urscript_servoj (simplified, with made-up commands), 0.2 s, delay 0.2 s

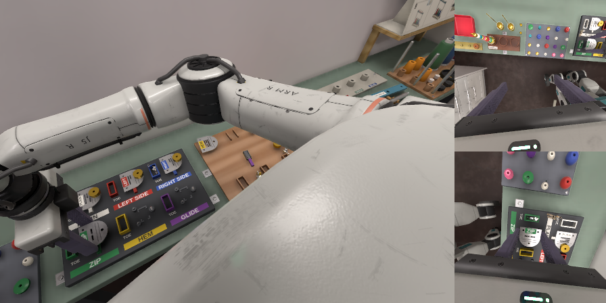R joints 77 -1 -88 78 -104 90 1, 433 72 36, 0 0 -100, 97 -22 0, 57. L joints -1 120 14 105 122 -94 20, 357 421 304, 0 0 -100, 0 -100 0, 128. Torso joints 358. Base. Head -42 52. Camera 126 -50 509, 46 -41 -79, -67 -74 0
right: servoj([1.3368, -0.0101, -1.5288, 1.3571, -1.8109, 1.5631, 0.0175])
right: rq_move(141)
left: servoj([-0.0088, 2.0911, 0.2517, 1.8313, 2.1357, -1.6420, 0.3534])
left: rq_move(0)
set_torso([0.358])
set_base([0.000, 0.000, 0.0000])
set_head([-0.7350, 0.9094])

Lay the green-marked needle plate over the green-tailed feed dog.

right: servoj([1.3248, -0.0108, -1.5383, 1.3492, -1.8202, 1.5500, 0.0130])
right: rq_move(151)
set_base([0.000, 0.000, 0.0002])
